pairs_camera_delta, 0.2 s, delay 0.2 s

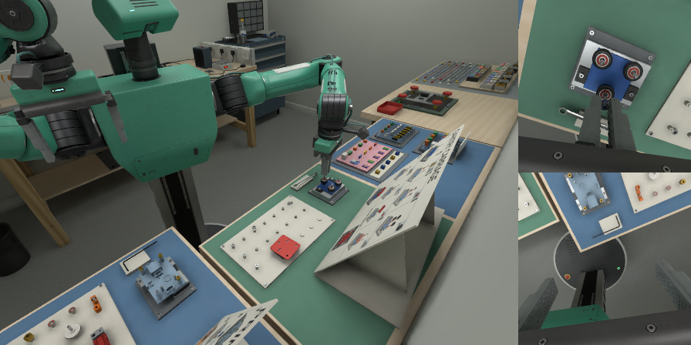R -317 -52 475, 5 82 58, -85 33 -40, 110. L 212 -8 823, 5 82 57, -55 50 -67, 9. Camera 556, -5 -82 -58

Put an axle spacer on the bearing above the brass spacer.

R: position x=+0 y=+0 z=+0 rotation rx=-0.1 ry=+0.0 rz=-0.1 | L: position x=+0 y=+7 z=+5 grip=-9
